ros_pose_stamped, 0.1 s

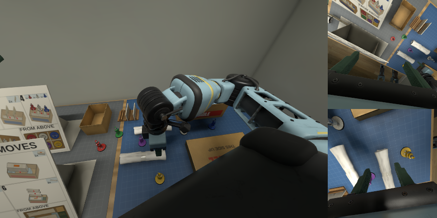R 363 -99 113, 1 0 -100, -94 34 -1, 59. L 518 223 426, 0 0 -100, 0 -100 0, 110. Base. Head -26 46. Camera 181 -35 504, 63 -30 -72, -44 -90 0
right_pose: {position: {x: 0.3627, y: -0.0988, z: 0.1128}, orientation: {x: -0.573, y: 0.820, z: -0.004, w: 0.001}}
right_gripper: {position: 0.0586}
left_pose: {position: {x: 0.5175, y: 0.2233, z: 0.4264}, orientation: {x: 1.000, y: 0.000, z: 0.001, w: 0.000}}
left_gripper: {position: 0.1100}
base: {forward: 0.0000, left: 0.0000, turn_left: 0.000}
head: {pan: -0.451, tilt: 0.800}

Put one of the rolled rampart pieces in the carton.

right_pose: {position: {x: 0.3583, y: -0.1056, z: 0.0798}, orientation: {x: -0.572, y: 0.820, z: -0.003, w: 0.003}}
left_pose: {position: {x: 0.5175, y: 0.2228, z: 0.4266}, orientation: {x: 1.000, y: 0.000, z: 0.001, w: 0.000}}
base: {forward: -0.0002, left: 0.0000, turn_left: 0.000}
